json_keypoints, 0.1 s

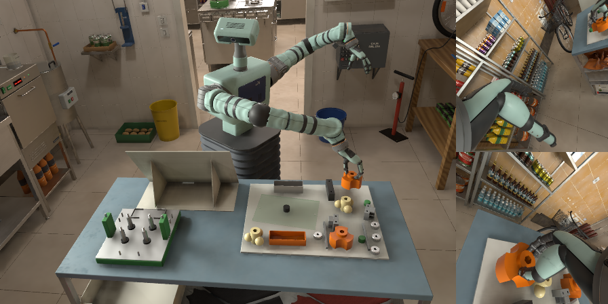R 642 -25 107, 0 0 -100, 100 1 0, 29, tips 13 19 104, 20 61 105, 5 60 105. L 360 472 329, 0 0 -100, -100 0 0, 81, tips 13 10 103, 18 -89 104, 3 -89 105. Base. Camera 1222 -1166 1003, -64 56 -53, 69 72 -9
{"right": {"points": [642.3, -24.5, 226.8, 617.9, -24.7, 106.8, 666.6, -24.4, 106.7], "thumb": [12.6, 18.8, 104.4], "index": [19.6, 60.6, 105.3], "middle": [4.8, 59.6, 104.9]}, "left": {"points": [360.0, 472.7, 449.0, 310.0, 472.4, 328.9, 410.6, 472.4, 329.2], "thumb": [12.7, 10.3, 103.3], "index": [17.8, -89.0, 104.3], "middle": [3.4, -89.5, 105.3]}, "base": [0.0, 0.0, 0.000]}

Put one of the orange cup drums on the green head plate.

{"right": {"points": [642.0, -24.2, 252.2, 624.6, -24.4, 132.2, 658.6, -24.2, 132.2], "thumb": [14.9, 41.7, 97.4], "index": [18.2, 47.7, 102.3], "middle": [4.7, 49.4, 101.5]}, "left": {"points": [359.2, 472.5, 449.2, 309.4, 472.3, 329.0, 410.0, 472.2, 329.4]}}
